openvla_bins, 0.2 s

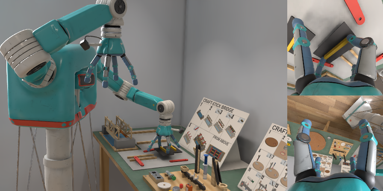R -97 -45 1076, -2 98 18, 13 -18 98, 126, tips 0 -73 123, 72 0 123, 0 72 123, -72 0 123. L 102 269 1828, -3 98 18, 37 18 -91, 74, tips 0 44 123, 86 0 117, 0 -44 123, -83 0 118. Base. Camera 633, 2 -98 -18

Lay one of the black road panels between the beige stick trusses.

128 128 128 128 128 128 255 128 128 128 128 128 128 128 128 128 128 128 128 128 124 127 128 128 128 121 128 128 128 127 128 128 128 128 128 131 128 130 128 128 128
